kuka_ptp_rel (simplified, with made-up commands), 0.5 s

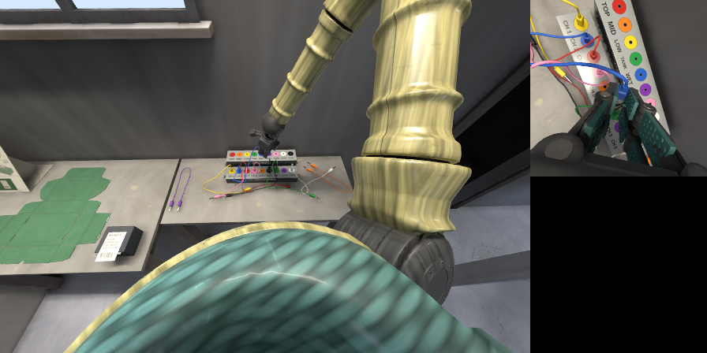R joints 138 30 3 127 -123 -21 73, 631 -338 205, 33 -2 -94, 41 -90 16, 13. Torso joints 817. Base. Head -30 54. Camera 113 -38 835, 50 -29 -81, -51 -86 0

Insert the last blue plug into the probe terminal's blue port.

PTP_REL {A1 -7.17, A2 20.65, A3 10.20, A4 -5.20, A5 -16.80, A6 -5.28, A7 7.21}
GRIP(0.0)
